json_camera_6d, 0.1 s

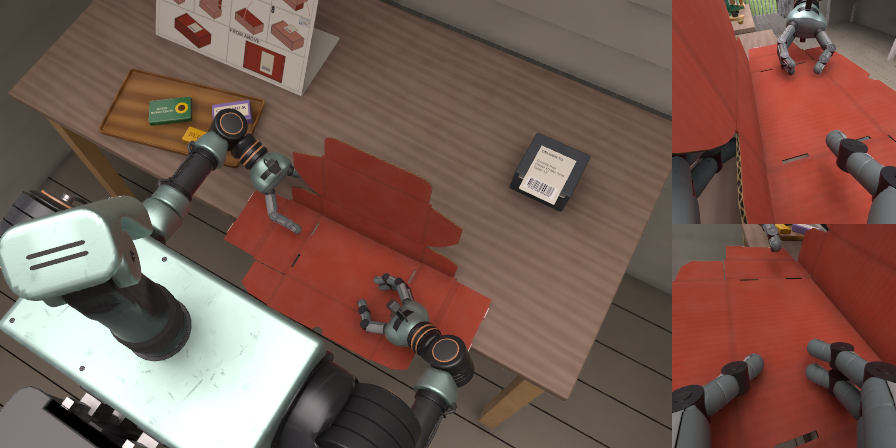R 73 142 1282, -53 -41 74, 69 -72 10, 36, tips 0 -26 144, 12 28 147, -12 27 145. L -53 -26 1323, 71 70 11, -68 72 -12, 75, tips 0 46 145, 12 -48 147, -12 -45 147. Base. Camera 2030, -6 -41 -91
{"right": {"position": [0.073, 0.142, 1.282], "rotation": [-0.494, -0.563, -0.663, 0.686, -0.720, 0.100], "gripper": 0.036, "thumb": [0.000, -0.026, 0.144], "index": [0.012, 0.028, 0.147], "middle": [-0.012, 0.027, 0.145]}, "left": {"position": [-0.053, -0.026, 1.323], "rotation": [0.161, -0.014, -0.987, -0.684, 0.719, -0.122], "gripper": 0.075, "thumb": [0.000, 0.046, 0.145], "index": [0.012, -0.048, 0.147], "middle": [-0.012, -0.045, 0.147]}, "base": [0.000, 0.000, 0.000]}

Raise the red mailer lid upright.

{"right": {"position": [0.074, 0.150, 1.293], "rotation": [-0.487, -0.591, -0.643, 0.692, -0.711, 0.129], "gripper": 0.040, "thumb": [0.000, -0.029, 0.145], "index": [0.012, 0.027, 0.146], "middle": [-0.012, 0.028, 0.146]}, "left": {"position": [-0.046, -0.017, 1.336], "rotation": [0.184, -0.017, -0.983, -0.564, 0.817, -0.120], "gripper": 0.073, "thumb": [0.000, 0.046, 0.145], "index": [0.012, -0.043, 0.147], "middle": [-0.012, -0.046, 0.147]}, "base": [0.000, 0.000, 0.000]}
